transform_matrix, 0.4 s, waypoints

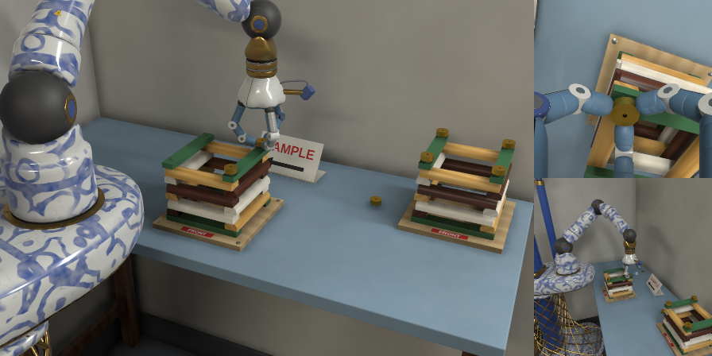R 468 -113 947, 0 0 -100, -100 -1 0, 22, tips 0 -19 132, 17 11 133, -16 10 133. Base. Camera -430 -826 1463, 70 55 -46, 61 -79 0
matrix: 0.011 -1.000 0.001 0.468 -1.000 -0.011 0.002 -0.113 -0.001 -0.001 -1.000 0.947; gripper: 0.022; thumb: 0.000 -0.019 0.132; index: 0.017 0.011 0.133; middle: -0.016 0.010 0.133
base: 0.000 0.000 0.000

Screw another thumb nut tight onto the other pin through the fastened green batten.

matrix: 0.742 -0.671 -0.005 0.468 -0.671 -0.742 0.002 -0.113 -0.005 0.002 -1.000 0.949; gripper: 0.028; thumb: 0.000 -0.022 0.132; index: 0.019 0.011 0.132; middle: -0.020 0.012 0.132
